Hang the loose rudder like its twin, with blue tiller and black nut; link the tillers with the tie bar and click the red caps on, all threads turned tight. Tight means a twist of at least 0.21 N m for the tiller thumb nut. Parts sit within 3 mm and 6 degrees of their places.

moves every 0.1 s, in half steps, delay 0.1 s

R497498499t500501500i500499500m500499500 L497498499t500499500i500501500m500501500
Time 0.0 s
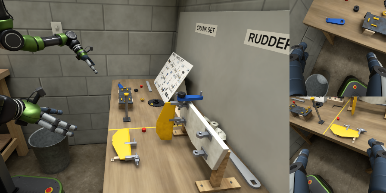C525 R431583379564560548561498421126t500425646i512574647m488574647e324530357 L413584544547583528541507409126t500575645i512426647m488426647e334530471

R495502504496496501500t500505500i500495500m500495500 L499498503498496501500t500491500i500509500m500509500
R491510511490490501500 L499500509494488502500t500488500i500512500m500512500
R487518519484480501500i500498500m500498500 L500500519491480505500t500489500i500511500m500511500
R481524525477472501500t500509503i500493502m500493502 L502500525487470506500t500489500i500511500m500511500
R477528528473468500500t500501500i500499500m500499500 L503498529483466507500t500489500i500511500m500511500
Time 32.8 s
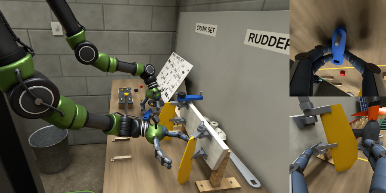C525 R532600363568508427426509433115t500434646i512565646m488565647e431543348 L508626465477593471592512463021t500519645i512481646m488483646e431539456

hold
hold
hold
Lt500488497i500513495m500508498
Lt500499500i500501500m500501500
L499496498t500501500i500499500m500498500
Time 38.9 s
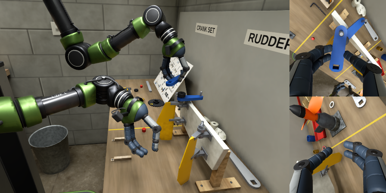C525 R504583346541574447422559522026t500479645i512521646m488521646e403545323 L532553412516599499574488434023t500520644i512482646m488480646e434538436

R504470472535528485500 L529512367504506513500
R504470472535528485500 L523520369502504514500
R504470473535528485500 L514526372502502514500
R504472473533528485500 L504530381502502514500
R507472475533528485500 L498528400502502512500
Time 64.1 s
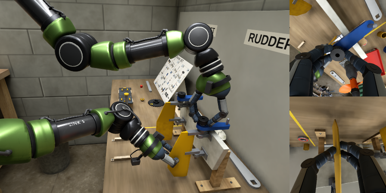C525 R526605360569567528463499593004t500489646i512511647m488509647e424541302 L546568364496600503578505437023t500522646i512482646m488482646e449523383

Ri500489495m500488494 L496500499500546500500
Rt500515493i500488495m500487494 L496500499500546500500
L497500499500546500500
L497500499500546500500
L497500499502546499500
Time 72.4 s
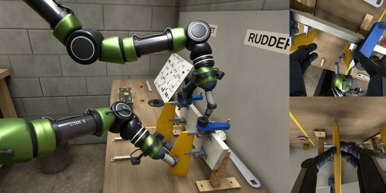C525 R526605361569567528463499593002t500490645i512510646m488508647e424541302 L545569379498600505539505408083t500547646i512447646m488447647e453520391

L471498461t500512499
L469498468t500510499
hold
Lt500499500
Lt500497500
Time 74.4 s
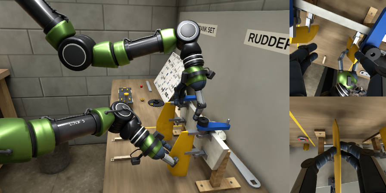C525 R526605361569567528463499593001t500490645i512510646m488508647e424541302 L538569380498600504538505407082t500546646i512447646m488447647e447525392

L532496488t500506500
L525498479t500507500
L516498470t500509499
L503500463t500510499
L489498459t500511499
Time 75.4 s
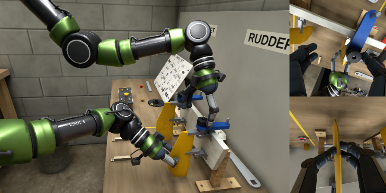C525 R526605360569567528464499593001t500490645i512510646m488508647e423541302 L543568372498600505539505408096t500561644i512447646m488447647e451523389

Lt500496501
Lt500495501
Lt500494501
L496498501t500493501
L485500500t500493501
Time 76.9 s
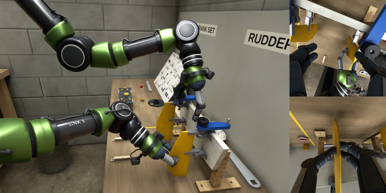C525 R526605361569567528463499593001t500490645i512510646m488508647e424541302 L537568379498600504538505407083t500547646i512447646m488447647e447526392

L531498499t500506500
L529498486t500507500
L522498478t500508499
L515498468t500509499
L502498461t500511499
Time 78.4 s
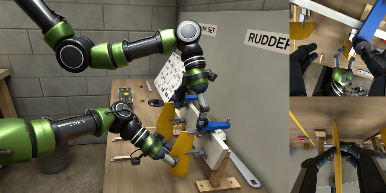C525 R526605360569567528463499593001t500491645i512510646m488508647e424541302 L537568373498600504538505408097t500561644i512447646m488447647e446527390

L515498533t500490501
L529498533t500490501
L541498523t500494501
L543500509
L536500493t500502501
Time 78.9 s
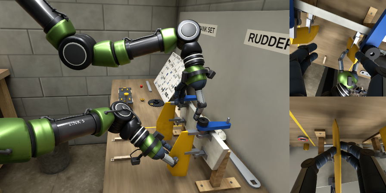C525 R526605360569567528463499593001t500490645i512510646m488508647e424541302 L538568380498600504537505407084t500548645i512447646m488447647e448525392

L529496485t500504500
L527496485t500505500
L526496490t500507499
L518498496t500508499
L508498499t500505499
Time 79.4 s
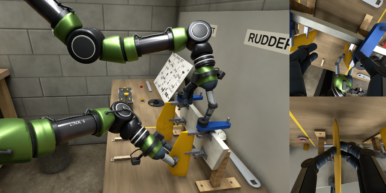C525 R526605360569567528463499593001t500490645i512510646m488508647e424541302 L546568379497600505538505408087t500551646i512447646m488447647e455519392

Lt500501500
hold
hold
L497498471500492500500t500495500i500505500m500505500
L494498447500482500500
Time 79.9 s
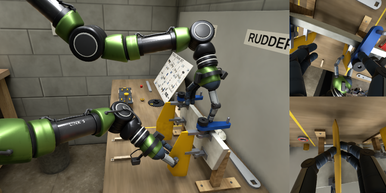C525 R526605360569567528463499593001t500490645i512510646m488508647e424541302 L548568379498600505538505408090t500554646i512447646m488447647e456518392

L480498431500476500500t500495500i500505500m500505500
L469498436500474500500t500495500i500505500m500505500
L474500452500474500500t500495500i500505500m500505500
L490502468500474500500t500495500i500505500m500505500
L502502480500472500500t500495500i500505500m500505500
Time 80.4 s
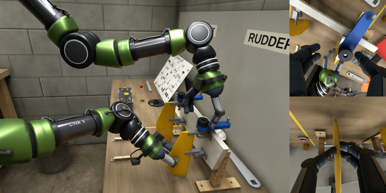C525 R526605360569567528463499593001t500490645i512510646m488508647e424541302 L544568367497600504554505416075t500547645i512455646m488455646e451522386

L508502485499474498500t500495500i500505500m500505500
L508502487499474498500t500495500i500505500m500505500
L505502490499474498500t500495500i500505500m500505500
L502500493500474500500t500495500i500505500m500505500
L499498496500474500500t500495500i500505500m500505500
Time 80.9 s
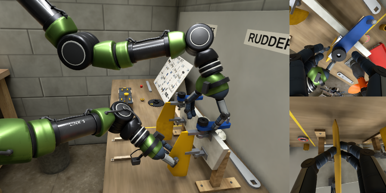C525 R526605360569567528463499593001t500490645i512510646m488508647e424541302 L546569364496600503569505428061t500540646i512461646m488462646e450523384

L497498499500474500500t500495500i500505500m500505500
L496498501502474499500t500495500i500505500m500505500
L496498501500474500500t500495500i500505500m500505500
L498498501499474498500t500495500i500505500m500505500
L498498501499474498500t500495500i500505500m500505500
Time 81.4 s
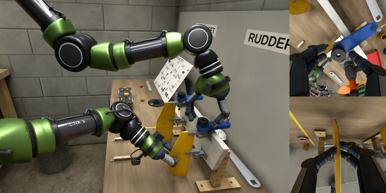C525 R526605360569567528463499593001t500490645i512510646m488508647e424541302 L546569364496600502582505443047t500532646i512468647m488468647e449524383

L498498501500474500500t500495500i500505500m500505500
L497498499500472500500t500499500i500505500m500505500
L497498499500474500500t500501500i500505500m500505500
Li500505500m500505500
L497498499502492499500i500505500m500505500
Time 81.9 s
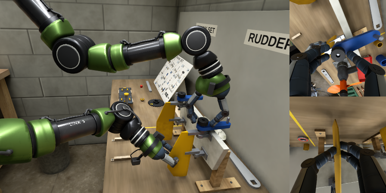C525 R526605360569567528463499593001t500490645i512510646m488508647e424541302 L546569364496600501591504458037t500529646i512474647m488475647e448525383

Li500505500m500505500
Li500505500m500505500
Li500505500m500505500
L498498501500502500500i500505500m500505500
L498498501500516500500i500505500m500500499
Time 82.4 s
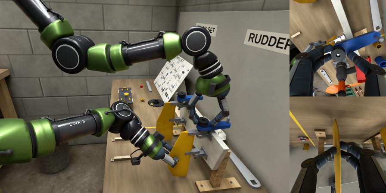C525 R526605360569567528463499593001t500490645i512510646m488508647e424541302 L546569364496600502592505462031t500530646i512482647m488481647e447525382

L498500501500532500500i500505500m500499500
L497500499499544498500t500496499i500503499m500504499
L499498498499548498500t500485495i500510495m500513496
L499498498498548501500t500473490i500519491m500522492
L499496498498548501500t500468485i500525487m500526488
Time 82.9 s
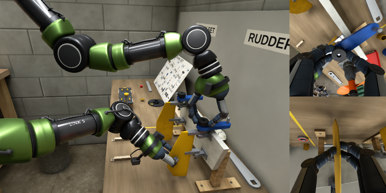C525 R526605360569567528463499593001t500490645i512510646m488508647e424541302 L546569364497600503580504440024t500525644i512485646m488484646e448524383

L499496498500548500500t500470486
L499496498499548498500i500526487m500526487
L499496498499550498500t500474489i500524489m500524489
L499496498500550500500t500471487i500526488m500527488
L499496498500550500500
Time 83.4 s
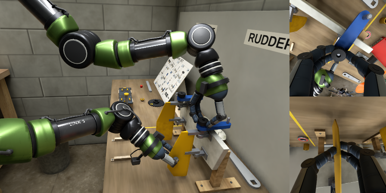C525 R526605360569567528463499593001t500490645i512510646m488508647e424541302 L546570364498600504553504416022t500523643i512485646m488484646e452522385

L499496498500548500500
L497496497498548501500
L497496497498546501500
L497496497498534501500
hold
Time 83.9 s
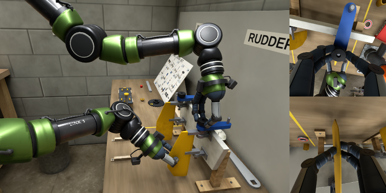C525 R526605361569567528463499593001t500491645i512510646m488508647e424541302 L546569364498600504521504402022t500523643i512485646m488485646e456517385

hold
hold
hold
L497496497499514498500
L497496497499530498500
L497496497499540498500
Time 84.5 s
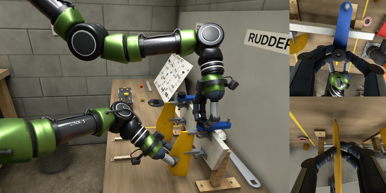C525 R526605361569567528463499593001t500491645i512510646m488508647e424541302 L546569364499600504513504401022t500523643i512485646m488485646e458516385

L497496497500544500500
L497496497500544500500
L497496497498546501500
L495496497498546501500
L495496497498546501500
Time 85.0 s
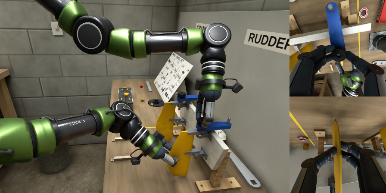C525 R526605361569567528463499593001t500491645i512511646m488508647e424541302 L546569364501600504482504402021t500523643i512485646m488485646e462511385

L495496497500544500500
Rt500512495m500486494 L494496495500542500500
L494496495500530500500
Lm500527486
hold
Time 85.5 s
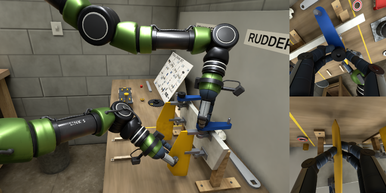C525 R526605361569567528463499593002t500491645i512511647m488509647e424541302 L546569364502600504457504410021t500523643i512485646m488485646e467505384

Ri500485493 L495496497500504500500
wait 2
L495496497500498500500t500478491i500520491m500520490
L495496497500492500500t500492498i500507498m500507498
L495498497500480500500t500501500i500499500m500499500
L497496497500470500500t500502500i500498500m500498500
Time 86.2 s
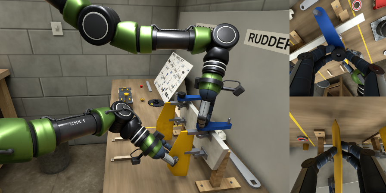C525 R526605361569567528463499593002t500491645i512511647m488509647e424541302 L546569364502600504456504410022t500524644i512485646m488485646e467505384

L497498497500460500500t500503500i500498500m500497500
L497498499500458500500t500503500i500498500m500497500
L496498499500456500500t500502500i500498499m500499499
L496498501500456500500t500499500
L498498501500454500500t500496500
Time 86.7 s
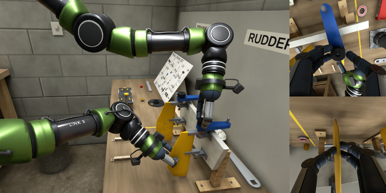C525 R526605360569567528463499593001t500491646i512510646m488508647e424541302 L546569363501600504479504402030t500527644i512481647m488480647e463510385

L498498501500454500500
L498498501500456500500
L497498499499458498500
L497498499499470498500
hold
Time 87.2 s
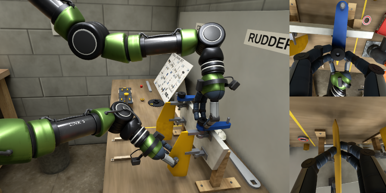C525 R526605360569567528463499593001t500491646i512510646m488508647e424541302 L546569364499600504515504401028t500524644i512480646m488480646e458516385

Lt500499499
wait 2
Lt500504502i500503501m500504501
hold
Li500504501
Li500505500m500498500
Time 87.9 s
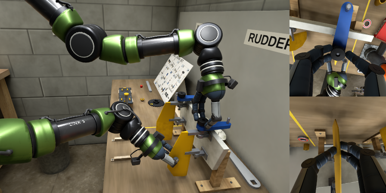C525 R526605360569567528463499593001t500491646i512510646m488508647e424541302 L546569364499600504522504402029t500527645i512481647m488481647e456517385

Li500501499m500501499
Lt500487496i500510496m500511496
Lt500475490i500519491m500521491
L497498499t500467484i500526487m500527487
Lt500470486i500525488m500526488
Li500525488
L497496499500508500500
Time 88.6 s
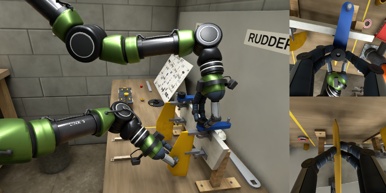C525 R526605360569567528463499593001t500491646i512510646m488508647e424541302 L546569364499600504522504402022t500523643i512484646m488484646e456517385

L497496499500520500500
L497496499500532500500
L497496499500538500500
L497496499500542500500
L497496497500544500500
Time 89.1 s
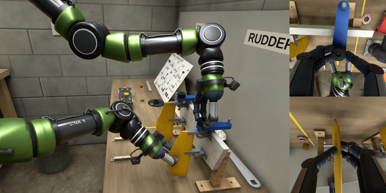C525 R526605361569567528463499593002t500491645i512511646m488508647e424541302 L546569364499600504505504400021t500523644i512484646m488485646e459515386

L497496497500544500500
L497498497500544500500
L499496496500536500500
L497498497500524500500
Li500527488
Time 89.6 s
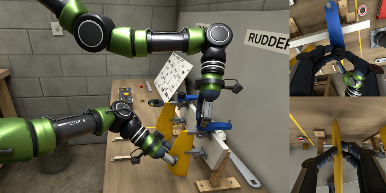C525 R526605361569567528463499593002t500491645i512511647m488509647e424541302 L546569364500600504476504403021t500523643i512483646m488486645e463510385

hold
hold
L501496496500498500500t500478491i500522491m500517493
L501496496500492500500t500492498i500508498m500506498
L501496496500482500500t500501500i500499500m500499500
L501498496500472500500t500502500i500498500m500498500
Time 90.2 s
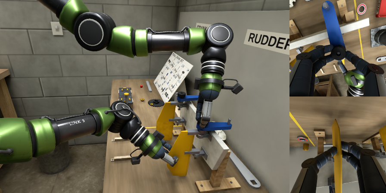C525 R526605361569567528463499593002t500491645i512511646m488509647e424541302 L546569364500600504475504403022t500523644i512482646m488486646e464509385

L501498497500464500500t500503500i500497500m500497500
L499498498500462500500t500503500
L497498499499460498500i500498500m500499499
L497498499499462498500t500500499
L497500499500462500500t500497500
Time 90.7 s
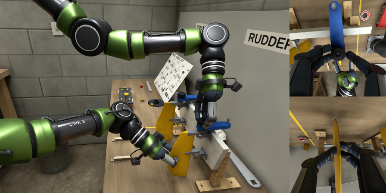C525 R526605360569567528463499593001t500491646i512510646m488508647e424541302 L546569364499600504496504400030t500527644i512479647m488481646e460513385

L498498501500464500500t500496500m500501499
L497498499500474500500m500502499
hold
L497498499
Ri500487494m500485492 Lt500498499m500502499
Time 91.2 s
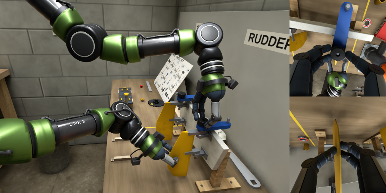C525 R526605360569567528463499593001t500491646i512510646m488508647e424541302 L546569364499600504521504402028t500524644i512478647m488481646e457517385

hold
Lt500503502i500505500m500498501
hold
Li500505500
Li500506500
Lt500499499i500501499
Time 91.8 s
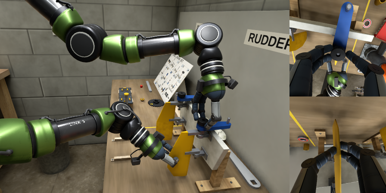C525 R526605360569567528463499593001t500491646i512510646m488508647e424541302 L546569364499600504521504402029t500527645i512481647m488479646e457517386

Lt500486495i500510496m500510497
Lt500474489i500519491m500519493
Lt500474489i500521491m500520492
L497496499500502500500t500478492i500520492m500516494
L497496499500512500500t500479492
L497496499500526500500
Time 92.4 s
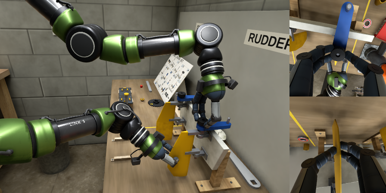C525 R526605360569567528463499593001t500491646i512510646m488508647e424541302 L546569364499600504521504402022t500522644i512483646m488483645e457517385

L497498499500536500500
L497496499500542500500t500476490i500522490m500518493
L496498499500542500500t500473488i500525489m500520492
L497496499499542498500t500470486i500528487m500522491
L497496499499542498500m500521491
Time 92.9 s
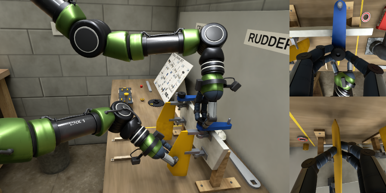C525 R526605361569567528463499593002t500491645i512511646m488508647e424541302 L546569364499600504498504400022t500522644i512483646m488484645e460513385

L497496497500542500500m500520491
L499496496500530500500
L499498496500518500500
Li500530485m500518491
hold
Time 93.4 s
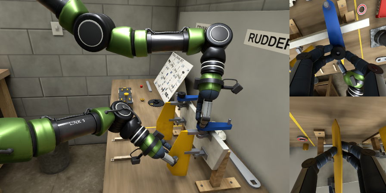C525 R526605361569567528463499593002t500492645i512512647m488509647e424541302 L546569364501600504475504403021t500522644i512482647m488486645e463509385

hold
Rt500506498i500492497m500492497 L501496496t500485494i500516494m500509496
R498498494t500499500i500499500m500499500 Lt500499500i500501500m500500501
Rt500498500i500501500m500501500 Lt500501500i500499500m500498500
R496496493t500497500i500503500m500503500 L501492497t500503500i500498500m500498500
R482484491t500497499i500504499m500504499 L500474500t500503500i500497500m500497500
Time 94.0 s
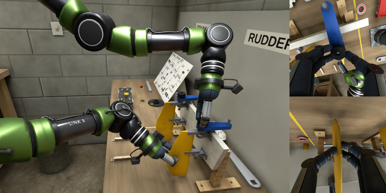C525 R526605361569567528463499593004t500490646i512513647m488510648e424541302 L546569364501600504474504404024t500523644i512480647m488485646e464509385

R466470486t500491500i500508500m500509499 L502452506499498498500t500508500i500490499m500490500
R450458476499500503500t500487500i500510500m500512499 L512436525498488494500t500508501m500488500
R440456462498500507500i500507500m500510500 L521432552494478489500t500506501i500493499
R437464440495500516500t500494500m500506500 L529436579493468485500t500501501i500497500m500495501
R435478420492502528500m500502500 L530444595492464482500t500498501
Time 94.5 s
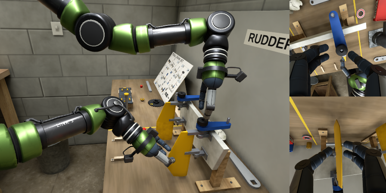C525 R520599357568568527464499593027t500478645i512522647m488521647e417544296 L548560367504600503479503402043t500532645i512471646m488472646e463509387

R432486404491506537500 L525452605492460482500
R426490400492508540500 L516458608492458482500t500499500
R423490396492512540500 L504464610492458482500
R422490395493514536500 L492470607493458483500
R426490393493514532500 L481480605493458483500
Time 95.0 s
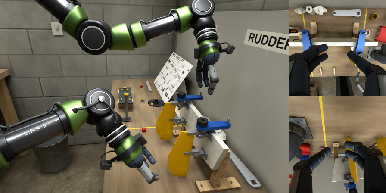C525 R505596337550584520468496595030t500476645i512523647m488523647e407546284 L553550389516599500508499400043t500530645i512470647m488471647e459515398

R430492398495514529500 L472488603493456485500
R440494412497512524500 L462498598494456487500
R453496431497510518500 L454506594494456489500
R471498457 L448516588494456489500
R485498480497504505500 L444524581495454491500
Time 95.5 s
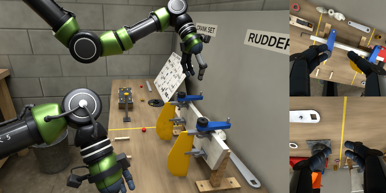C525 R492594318535593514477494597030t500476645i512523647m488523647e397545277 L548548409526597501535492407043t500530645i512470647m488471647e447524406

L440532574493454492500
L439540566492454494500
L437548560492456494500
L437554554492456496500
L439562545492456496500
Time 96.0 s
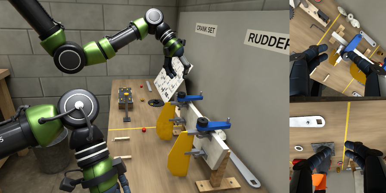C525 R489594314532594512479495598030t500476645i512523647m488523647e396545276 L536554426531595506563484424043t500530645i512470647m488471647e430534407

L441570540491454497500
L446580536491454497500
L450586533491454497500
L454592527491456497500
L459592523491460497500
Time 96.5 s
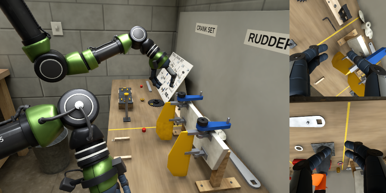C525 R489594314532594512479495598030t500476645i512523647m488523647e396545276 L523571436531595510586477454043t500530645i512470647m488471647e415541403

L468582517493466498500
L476566512495474497500
L485540507497484499500
L492520502
hold
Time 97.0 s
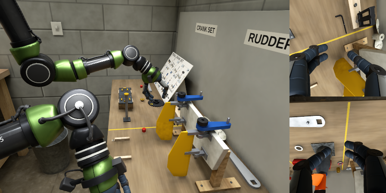C525 R489594314532594512479495598030t500476645i512523647m488523647e396545276 L517587440530595512594474477043t500530645i512470647m488471647e406544399

L497500499
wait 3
R499500498
hold
hold
B500502500
B501507500
